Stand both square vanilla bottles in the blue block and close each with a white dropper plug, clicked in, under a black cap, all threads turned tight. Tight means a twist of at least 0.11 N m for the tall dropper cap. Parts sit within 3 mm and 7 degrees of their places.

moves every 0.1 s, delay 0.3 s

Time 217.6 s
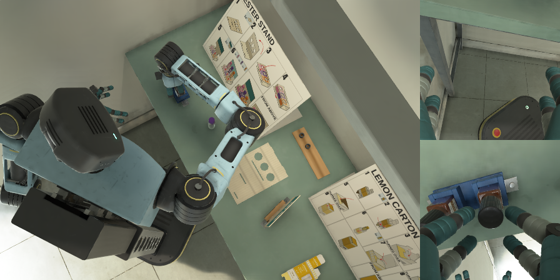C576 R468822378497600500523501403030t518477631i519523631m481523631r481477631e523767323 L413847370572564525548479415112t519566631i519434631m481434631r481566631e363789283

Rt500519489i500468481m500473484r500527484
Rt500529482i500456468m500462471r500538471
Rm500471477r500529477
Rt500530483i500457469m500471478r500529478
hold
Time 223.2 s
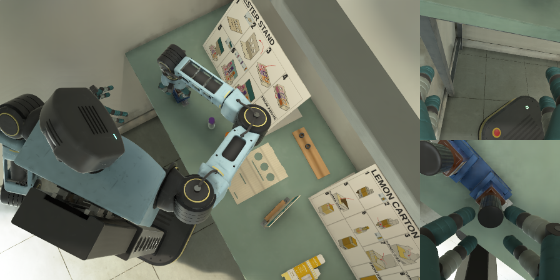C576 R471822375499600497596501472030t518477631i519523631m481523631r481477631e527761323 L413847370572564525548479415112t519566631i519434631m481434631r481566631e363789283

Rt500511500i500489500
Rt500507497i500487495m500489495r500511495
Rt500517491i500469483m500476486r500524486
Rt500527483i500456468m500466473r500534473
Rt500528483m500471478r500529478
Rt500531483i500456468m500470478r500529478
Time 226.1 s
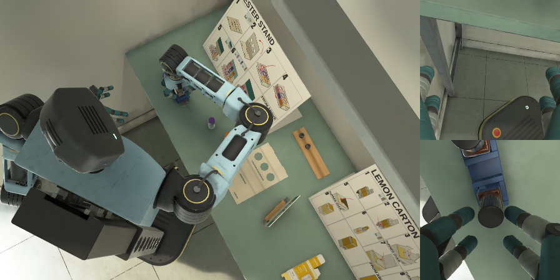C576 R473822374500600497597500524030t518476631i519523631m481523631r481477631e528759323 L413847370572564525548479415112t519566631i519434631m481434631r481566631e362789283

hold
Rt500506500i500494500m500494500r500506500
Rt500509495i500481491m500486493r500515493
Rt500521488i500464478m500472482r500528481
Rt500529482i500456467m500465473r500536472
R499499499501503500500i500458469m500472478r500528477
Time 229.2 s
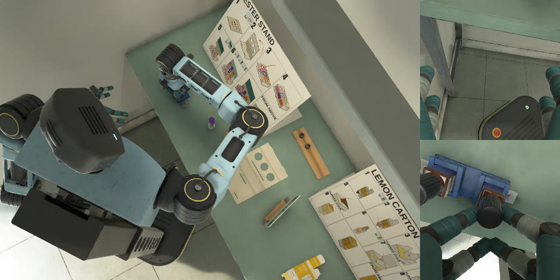C576 R469823376498600498573501432017t519484630i519517631m481505626r481496626e525764323 L413847369572564525548479415112t519566631i519434631m481434631r481566631e363789283

R499500501501506501500
R499500500501506500500
R499500500500506500500
R500500499500500500500
hold
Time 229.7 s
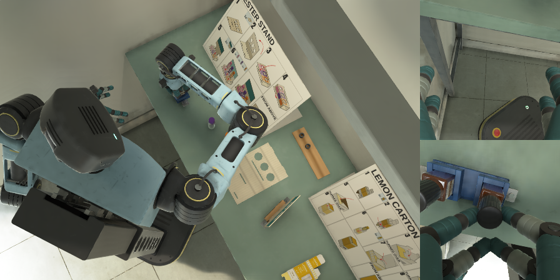C576 R469823376497600499567501426017t518484630i519517631m481505626r481496626e525765323 L413847369572564525548479415112t519566631i519434631m481434631r481566631e363789283

hold
hold
hold
Rt501525488i501462475m500475483r500525483
Rt500510497i500483494m500490495r500510495
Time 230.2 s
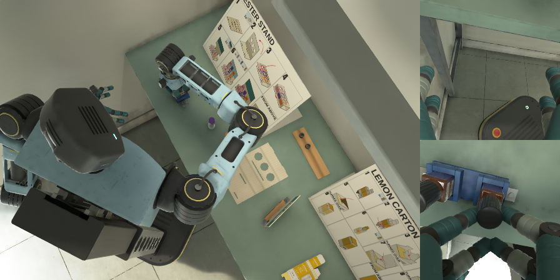C576 R469823376497600498567501426017t518483630i519517631m481505626r481496626e525765323 L413847370572564525548479415112t519566631i519434631m481434631r481566631e363789283

Rt500499500i500501500m500501500r500499500
Rt500497500i500503500m500503500r500497500
Rt500495500i500504500m500504500r500496500
Rt501493500i500506499m500511502r500488502
Rt501495500m500513503r500486503
R500499499t501498500m500512503r500488503
Ri500501500m500508502r500492502
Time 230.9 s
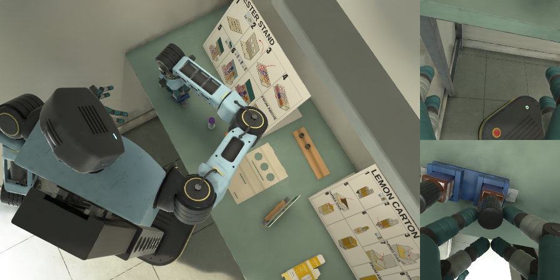C576 R469823376497600499567501425028t518478631i519522632m481511627r481490627e525765323 L413847370572564525548479415112t519566631i519434631m481434631r481566631e363789283

hold
Rm500503501r500497501
hold
hold
R500491499t500494500i500506500m500507500r500493500
R500482498501498500500
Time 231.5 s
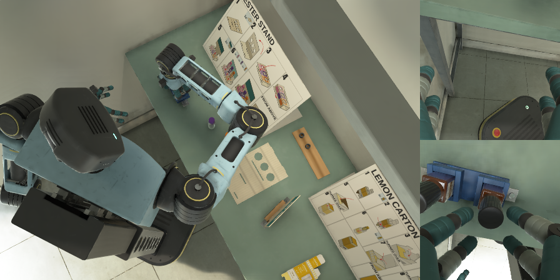C576 R469823376497600499566501425033t519476630i519525631m481524631r481476631e525765323 L413847370572564525548479415112t519566631i519434631m481434631r481566631e363789283

R501474494506492501500
R503472489513484501500i500502500
R506472483522475500500
R508474478528468498500
R509476476532465496500
R508478476534464493500
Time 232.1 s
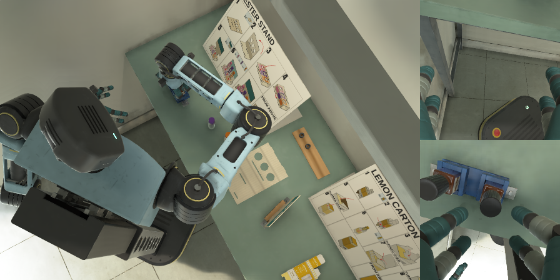C576 R469816375497600504572505430044t519470630i519530631m481530631r481470631e528762322 L413847370572564525548479415112t519566631i519434631m481434631r481566631e363789283

R508480477535464490500
R508481479535466487500
R507484482532471486500
R505488486528476487500e519493468
R499492491522482490500e512470493
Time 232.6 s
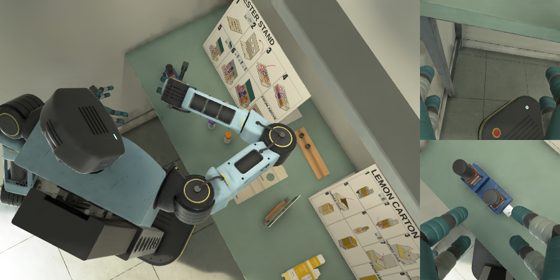C576 R473805367493587549597518482044t519470630i519530631m481530631r481470631e546757304 L413847369572564525548479415112t519566631i519434631m481434631r481566631e363789283

R501498495515488492500e506444513
R503501498e501446518
Re500464511
hold
hold
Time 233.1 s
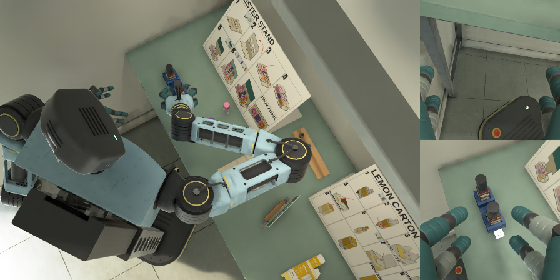C576 R474801363488568573599502515044t519470630i519530631m481530631r481470631e551744301 L413847369572564525548479415112t519566631i519434631m481434631r481566631e363789283

hold
R500500499
hold
hold
hold
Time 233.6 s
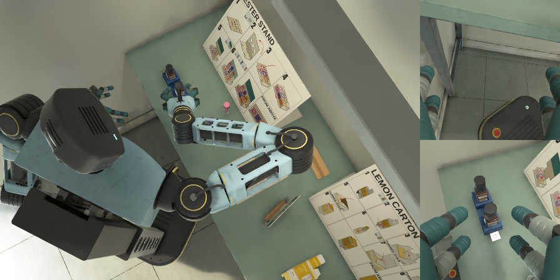C576 R475802363488567573599500516044t519470630i519530631m481530631r481470631e551741302 L413847369572564525548479415112t519566631i519434631m481434631r481566631e363789283

hold
hold
hold
hold
hold
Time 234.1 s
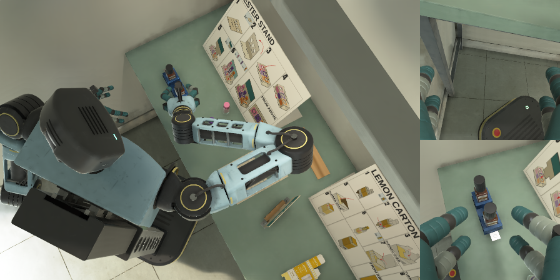C576 R475802363488568573599500515044t519470630i519530631m481530631r481470631e551741302 L413847369572564525548479415112t519566631i519434631m481434631r481566631e363789283

hold
hold
hold
hold
hold
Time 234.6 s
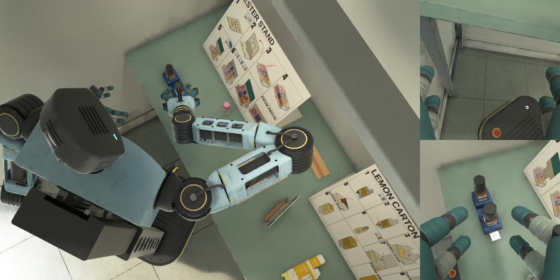C576 R475802363488568573599500515044t519470630i519530631m481530631r481470631e551741302 L413847369572564525548479415112t519566631i519434631m481434631r481566631e363789283

done
